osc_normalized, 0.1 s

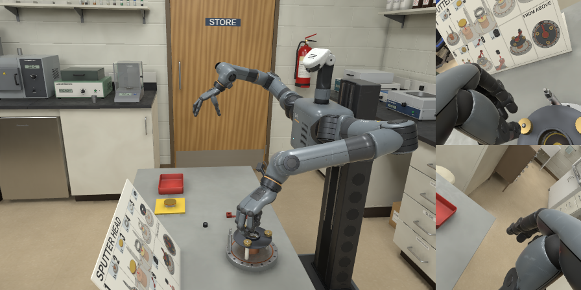R 521 -272 290, 0 -1 -100, 100 0 0, 96, tips 17 -13 122, 29 106 123, 6 107 125, -18 107 121. L 452 511 127, 1 0 -100, -86 -51 -1, 11, tips 16 -33 123, 25 -61 124, 6 -60 125, -13 -40 66. Base. Camera 636 1342 681, -10 -94 -33, -99 10 2

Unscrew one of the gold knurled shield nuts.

[0.000, 0.000, 0.000, 0.000, 0.000, 0.000, -1.00, 0.000, 0.000, 0.000, 0.000, 0.000, 0.000, 0.000, 0.000, 0.000, 0.000, 0.000, 0.000, 0.000, 0.000, -0.022, 0.000, 0.000, 0.000, 0.85, 0.000, 0.000, 0.000, 0.001, 0.008, 0.001, 0.000, 0.000, 0.000, 0.000, 0.000, 0.000, 0.000, 0.000, 0.000]
